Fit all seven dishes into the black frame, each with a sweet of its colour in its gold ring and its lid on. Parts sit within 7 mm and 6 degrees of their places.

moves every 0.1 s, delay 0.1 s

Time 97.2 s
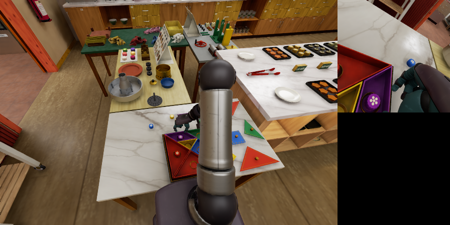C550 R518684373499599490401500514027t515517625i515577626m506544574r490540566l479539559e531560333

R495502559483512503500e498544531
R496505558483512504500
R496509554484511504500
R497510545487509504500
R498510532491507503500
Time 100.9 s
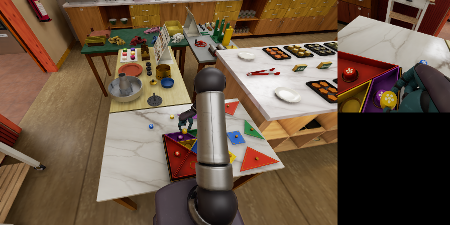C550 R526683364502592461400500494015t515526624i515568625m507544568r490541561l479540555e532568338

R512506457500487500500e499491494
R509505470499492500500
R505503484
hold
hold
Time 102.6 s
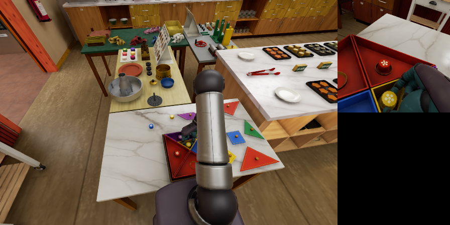C550 R530695351507592462402500482015t515526624i515568625m507544567r490542560l479540554e532573341

hold
Rt501504499i501496499
Rt500501500i500499500
Rt500499500i500501500
Rt500498500i500502500
Rt500498500i500502500
hold
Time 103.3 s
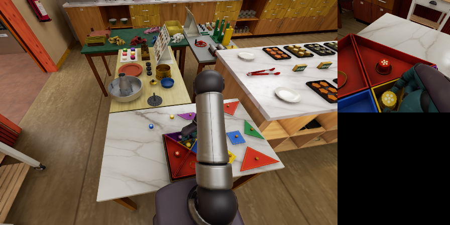C550 R530695351507592462402500482017t515524624i515570625m507544567r490542560l479540554e532573341

R500499500m500500502r500499502l500500501
R500495501m500500504r500500502l500499502
R499489504m500500505r500500502l500498503
R499481507m500500502r500500502
R497476510m500500502l500500502
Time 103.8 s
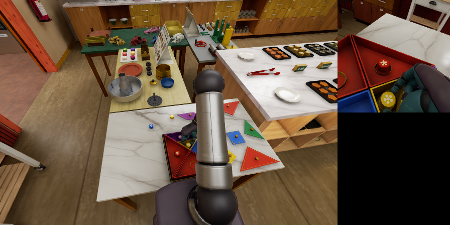C550 R529693352507592462402500482019t515523624i515571625m507543571r490541562l478539557e532571340

R486475514502500500500m500500502r499500502l501500502
R472479518505500501500t500494500i500505500r499500502e490485490
R457486524508499501500t500493500i500507500e486489492
R448493528510499502500
R442497530511499502500r500499501
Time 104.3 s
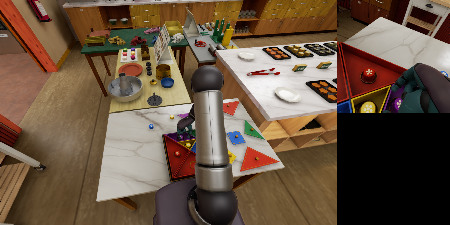C550 R519685361506594468402500482026t515518624i515576626m507543574r490541565l479538559e527566336

R440499531512500502500m500500501
R440499531512500502500
R441499531512500503500
R441500531511500503500
R441502531511500503500
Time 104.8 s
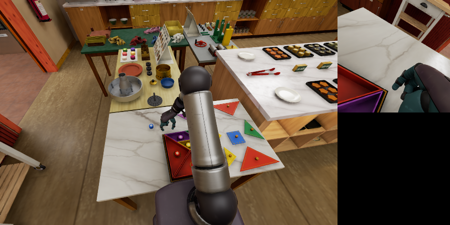C550 R493685375504599484402500481029t515516624i515578626m507543574r490540566l479538559e516567336

R444507530511500502500e480515505
R449511527511500502500e483517506
R461513521509500502500
R474512514506500501500
R487507507503500501500
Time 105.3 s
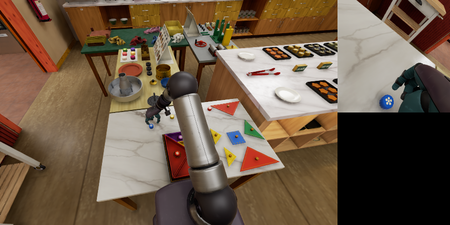C550 R471689388501600499402501481029t515516624i515578626m507543574r490540566l479538559e509574338

hold
hold
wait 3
R502499499
hold
hold
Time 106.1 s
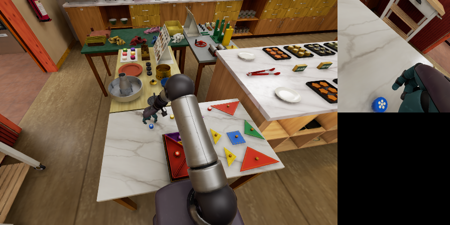C550 R468690389500600500402500481029t515516624i515578626m507543574r490540566l479538559e508575338

hold
R502504500
R502510500t500505500i500495500
R502518500
R501522499t500505500i500495500
R501521499t500504500i500494500
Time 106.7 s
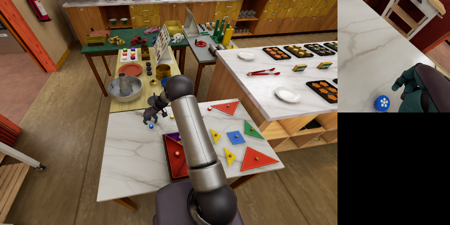C550 R469694389500600500402500481023t515520624i515574626m507543574r490540566l479538559e508578340

R501517499t500504500i500494500
R501510499t500504500i500494500
Rt500504500i500494500
Rt500501500i500498500
Rt500504499i501494499m500500498r500500499l500501499
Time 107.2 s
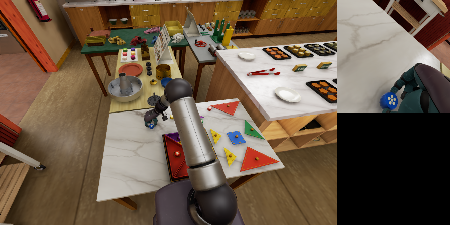C550 R469700389500600500402500481016t515524625i515568626m507543574r490540565l479539559e508582342

Rm500500497r500500497l500501498
R501499500t501507499i501493498m500500497
R501493500m500500497r500500497l500500497
R501484500m500500497r500500497l500500498
R501470499m500500497r500501498l500501498
R503461498e505474488
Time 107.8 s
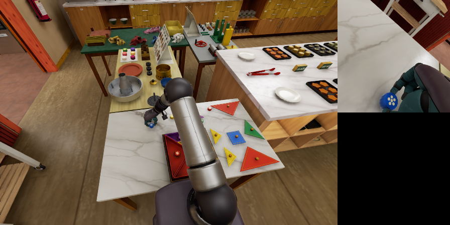C550 R469696389500600500402500481016t515524625i515567625m507544569r490540561l478540555e508579340

R512459492
R524465486
R539477478
R551488471
R558496467
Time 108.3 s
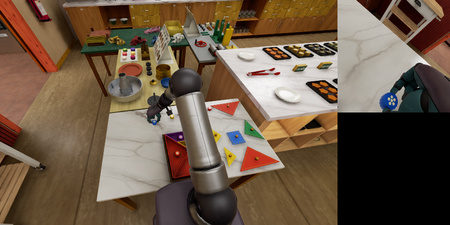C550 R480683383500600501402500481016t515524625i515567625m507543568r490541561l478540555e515565334

R560499465
R560500465
R560500465e531485491
R560499465
R560499465
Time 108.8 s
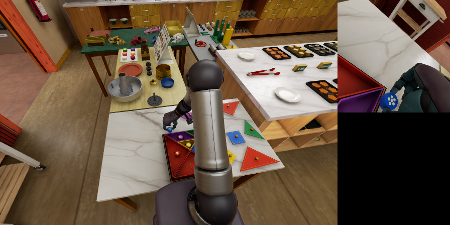C550 R506682368500600501402500481016t515524625i515567625m507543568r490541561l478540555e528557329

R560499465
R559500466
R560500466
R559500466
R557502467
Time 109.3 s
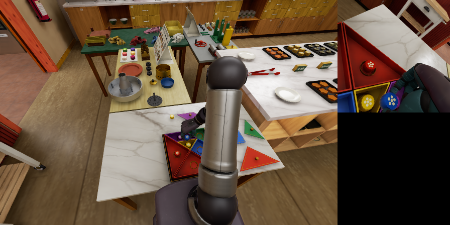C550 R532682353500600501402500481016t515524625i515567625m507543568r490541561l478540555e539553326

R552504469e528501497
R540506476
R528505483
R515504491
hold
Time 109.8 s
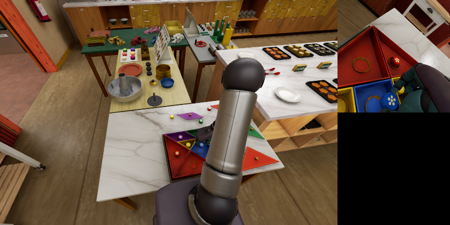C550 R548685344500600500402500481016t515524625i515567625m507543568r490541561l478540555e548554325

hold
R500499499
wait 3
R499500499
R498500499
hold
hold
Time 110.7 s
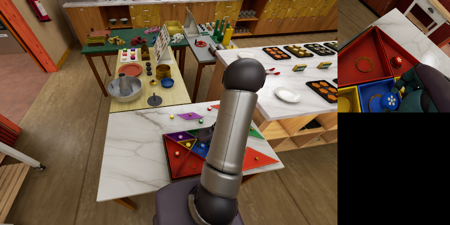C550 R548685343500600500402500481016t515524625i515567625m507543568r490541561l478540555e548554325

hold
R500506499
R500513499
R500520499
R500522499
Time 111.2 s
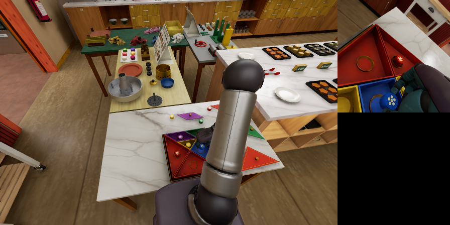C550 R548689343500600500402500481016t515524625i515567625m507543568r490541561l478540555e549557328

R500520499
R500516499
R500510499
hold
hold
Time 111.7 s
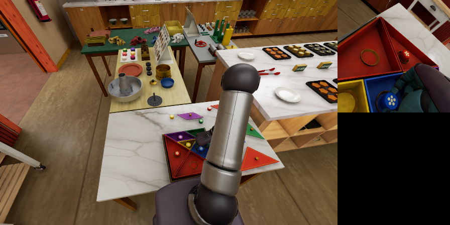C550 R548695343500600500402500480016t515524625i515567625m507543568r490541561l478540555e550562331

hold
Rt500505499i500496499m500500499r500500499
Rt500502500i500499500
Rt500499500i500501500m500500501r500500501
Rt500496500i500503500m500500501r500500501
Rt500495500i500505500
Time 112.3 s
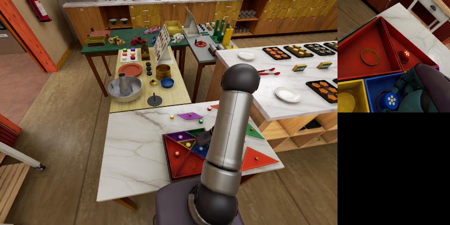C550 R548695343500600500402500481017t515523625i515568626m507543568r490541561l478540555e550562331

Rt500495500i500506500m500500502r500500502l500500502
Rt500498500i500504500m499500504
Rm499500504r500500502
R500498499t500501500m500500503r500500502l500500502
R500494499m500500502r500500502
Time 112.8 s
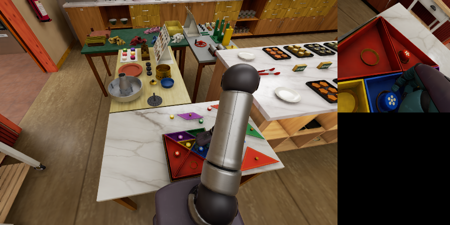C550 R548695343500600500402500481024t515519625i515574626m506543572r490541563l478540557e550562331

R500489499i500499500r500500502
R500482499
R501476502r500499501l501499501
R503475514500502500500
R506479530500504500500t500496500i500504500
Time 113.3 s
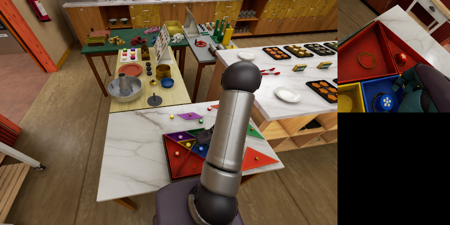C550 R548689344500600500402500481023t515520625i515574626m506543574r490540566l478540559e548557327

R509487548500507500500
R511494560500508500500e504516513
R512498565500509501500
R512499566501509501500
R512500567501509500500
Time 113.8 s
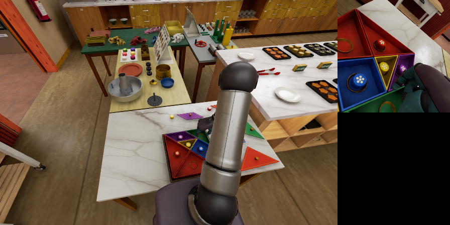C550 R552684367500600500400500491029t515516625i515578626m506543574r490540566l479539559e549563333

R512503566501509500500
R511507564501509500500
R510512558501509500500
R508513544501507500500
R506512529
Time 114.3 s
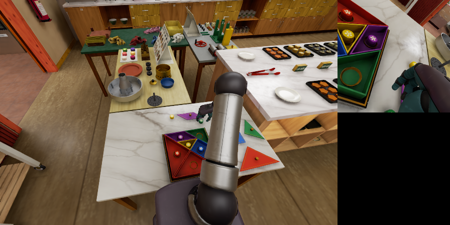C550 R557687394500600500400500504029t515516625i515578626m506543574r490540566l479539559e551579342

R504508514
hold
hold
hold
R499505499500501500500
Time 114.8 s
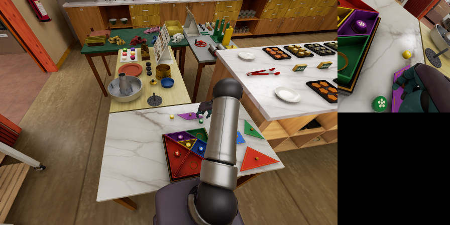C550 R558690400500600500400500507029t515516625i515578626m506543574r490540566l479539559e552583343

R499510499e504507502
R499518499500501499500e503511504
R500522499t500507500i500495500e504515505
R499522499e502515505
R499518499500500500500i500495500
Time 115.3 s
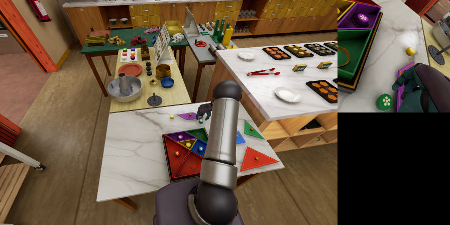C550 R558697400500600500400500508023t515520625i515574626m506543574r490540566l479539559e553587345

R499510499t500505500i500494500
Rt500505500i500494500
Rt500505500i500494500
Rt500505500i500494500
Rt500504499i500495499
R500498499t501505498i501494498m500500497r500500498l500500498
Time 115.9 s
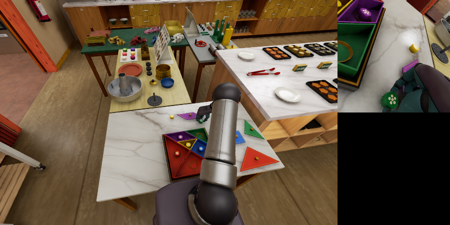C550 R558700400500600500400500508015t515525625i515568626m506543574r490540566l479539559e553589345

R500492499r500500497
R500484499i501495499m500500497l501500497
R500472499t500505499i500496499m500500497r500500497
R499463498500501500500m500500497l500501498
R498460490500505500500
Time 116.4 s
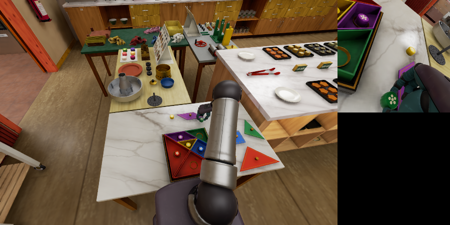C550 R558692400500600500400500508015t515525624i515568625m506543569r490540562l479539556e552583343

R495464480500511500500r500501498l500501499
R493476468500517500500e494456477
R490488459500520500500e496457475
R489496452499522500500e497461474
R489500450499522500500
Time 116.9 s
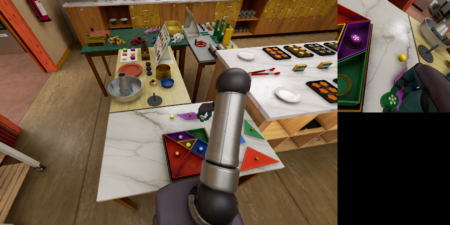C550 R555683387500600500405500531015t515525624i515568625m506543568r490541560l479540555e549565334

R489502452499522500500
R490504456500520500500
R492505465500515500500
R494505474500509500500
R496503485
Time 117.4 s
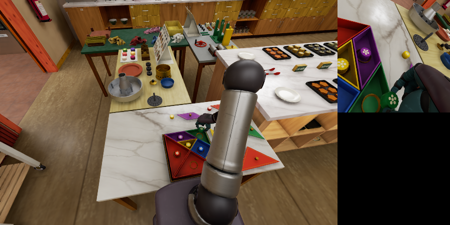C550 R551684370500600500417500555015t515525624i515568625m506543568r490541560l479540555e549555326

hold
hold
hold
R501506499500501500500
R501513499
R501521499
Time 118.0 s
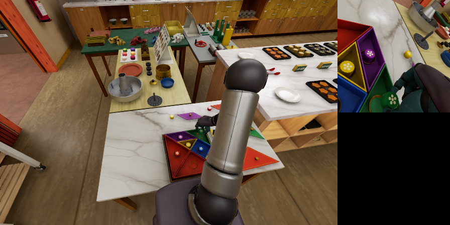C550 R550686368500600500418500557015t515525624i515568625m506543568r490541560l479540555e550556326

R501523499
R500521498
R500516498
R500509499
hold
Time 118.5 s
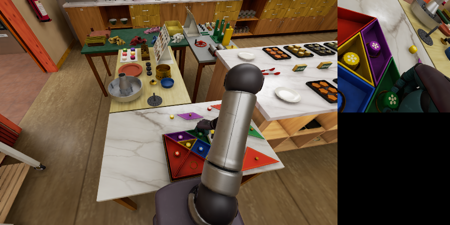C550 R550695368500600500418500557015t515525624i515568625m506543568r490541560l479540555e553562331

hold
hold
Rt500504499i501496499
Rt500501500i500499500
Rt500499500i500501500
Rt500497500i500503500
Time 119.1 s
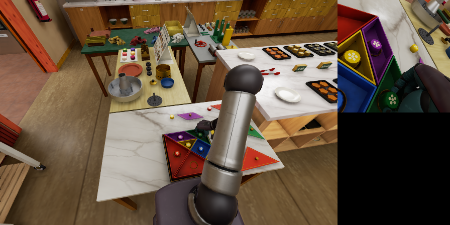C550 R550695368500600500418500557016t515525624i515569625m506543568r490541560l479540555e553562331

Rt500496500i500504500
hold
Rm500500503r500500502l500500502
Ri500501500m500500504r500500504l500499503
R500499499t500499500m500500505r500500504l500498503
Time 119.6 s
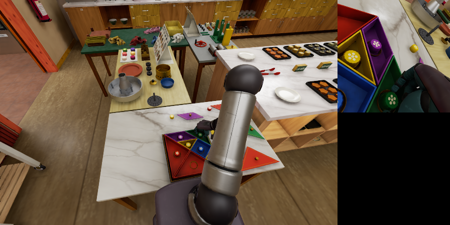C550 R550695368500600500418500557022t515521624i515573625m506543570r490541562l478540556e553562331

R500495499l500499503
R500489499m500500502r500500502
R500481499
R498476500
R492476508498504501500r500500501
